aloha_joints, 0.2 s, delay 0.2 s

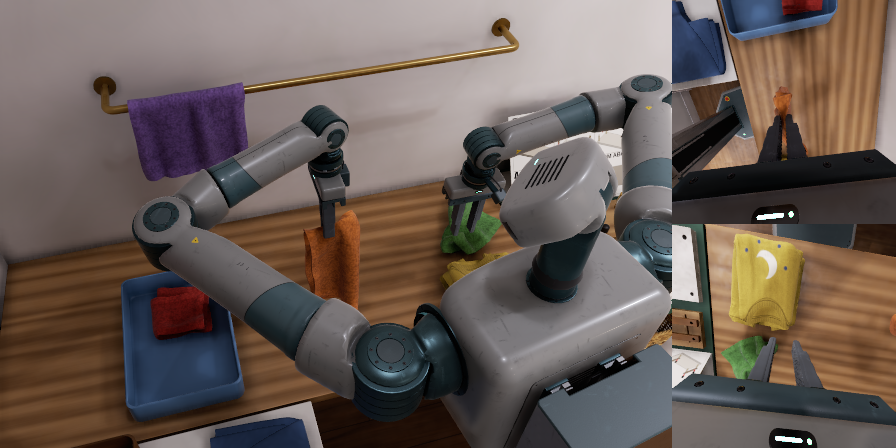R joints 94 46 -105 127 -99 78 -89, 494 -211 1004, 5 0 -100, 17 98 0, 30. L joints 91 34 -82 113 97 -99 -20, 525 129 1124, -5 1 -100, 98 -18 -6, 8. Torso joints 807. Base. Camera -296 489 2099, 62 -29 -73, -42 -91 0
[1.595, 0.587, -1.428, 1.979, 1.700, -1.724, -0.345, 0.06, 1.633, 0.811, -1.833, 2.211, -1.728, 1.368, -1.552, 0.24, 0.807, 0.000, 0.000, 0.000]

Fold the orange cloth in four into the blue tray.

[1.602, 0.624, -1.419, 1.970, 1.707, -1.736, -0.388, 0.05, 1.633, 0.810, -1.832, 2.212, -1.728, 1.368, -1.551, 0.24, 0.807, 0.000, 0.000, 0.000]
